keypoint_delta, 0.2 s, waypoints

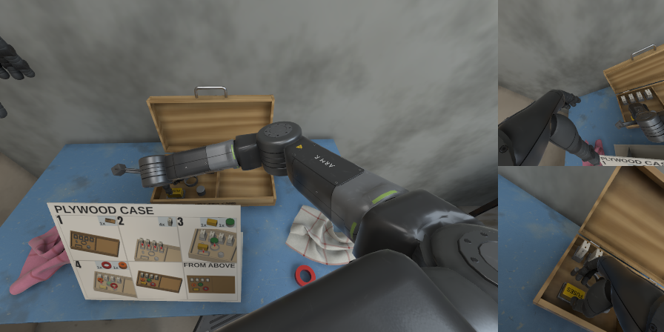R -265 578 383, -13 99 -8, -2 7 100, 31, tips 15 23 124, 24 69 125, 7 69 125, -10 40 63, -22 39 56. L -352 154 274, 1 100 0, 37 0 -93, 96, tips 15 12 123, 21 -106 124, 4 -106 125, -13 -107 122, -28 -104 102. Base. Head -22 50. Camera 650, 0 77 63, 100 -1 0

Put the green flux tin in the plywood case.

R512464505499500505499499496t500501500i499499500m500500500r500500502l500500503 L500500500499500500500500500 B500500500
